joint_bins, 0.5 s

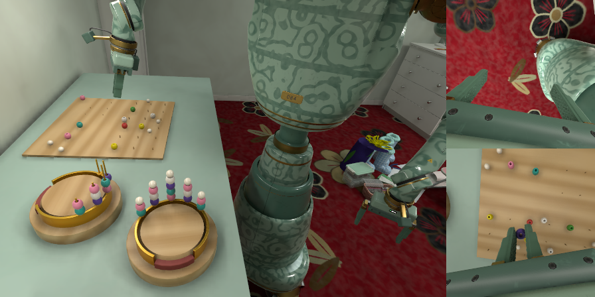R joints 21 89 -42 121 82 -77 96, 353 -459 965, 21 -15 -97, -57 -82 1, 16. L joints -36 35 -15 96 35 -57 37, 88 354 655, -1 1 -100, 0 -100 -1, 110. Torso joints 411. Base. Camera 803 160 1282, -72 -39 -57, -53 85 8

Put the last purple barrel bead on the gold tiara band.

190 45 124 102 155 35 108 0 128 128 128 128 128 128 128 255 128 128 128 128
